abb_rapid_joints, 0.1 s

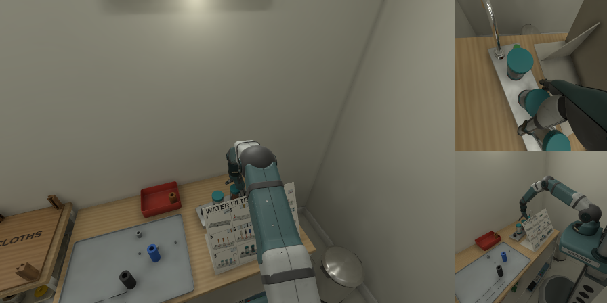R joints 10 63 70 48 138, 694 -96 136, 51 32 -80, -68 -43 -60, 96, tips 12 21 128, 27 143 98, 4 145 110. Torso joints 756. Base. Camera 21 146 940, 74 -25 -62, -32 -95 0
MoveAbsJ [9.7,62.7,69.6,47.7,138.1], vmax, fine, tool0;
g_MoveTo 96.0;
Set_thumb [11.8,21.0,127.9];
Set_index [26.5,142.8,98.2];
Set_middle [4.4,145.3,109.9];
Set_torso [756.4];
Set_base [0.0,0.0,0.0];

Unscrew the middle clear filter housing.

MoveAbsJ [9.3,64.4,67.2,48.5,161.9], vmax, fine, tool0;
Set_thumb [11.7,21.3,127.9];
Set_index [27.1,143.4,97.2];
Set_middle [4.5,144.7,110.1];
